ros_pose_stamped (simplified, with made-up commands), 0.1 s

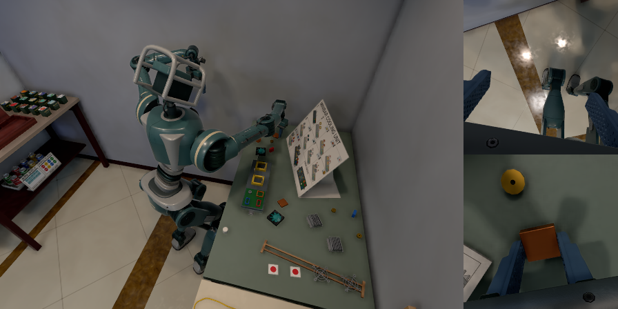R 632 -142 17, 0 -1 -100, -10 100 -1, 38. L 385 288 280, 0 0 -100, 0 -100 0, 110. Base. Camera -417 -802 1011, 51 51 -69, 70 -72 -2
right_pose: {position: {x: 0.6318, y: -0.1417, z: 0.0173}, orientation: {x: -0.048, y: 0.999, z: -0.006, w: 0.000}}
right_gripper: {position: 0.0382}
left_pose: {position: {x: 0.3849, y: 0.2880, z: 0.2800}, orientation: {x: -1.000, y: 0.000, z: -0.001, w: 0.000}}
left_gripper: {position: 0.1100}
base: {forward: 0.0000, left: 0.0000, turn_left: 0.000}

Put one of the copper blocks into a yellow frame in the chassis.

right_pose: {position: {x: 0.6318, y: -0.1417, z: 0.0173}, orientation: {x: -0.048, y: 0.999, z: -0.006, w: 0.001}}
right_gripper: {position: 0.0275}
left_pose: {position: {x: 0.3850, y: 0.2878, z: 0.2802}, orientation: {x: -1.000, y: 0.000, z: -0.001, w: 0.000}}
base: {forward: 0.0000, left: 0.0001, turn_left: 0.000}
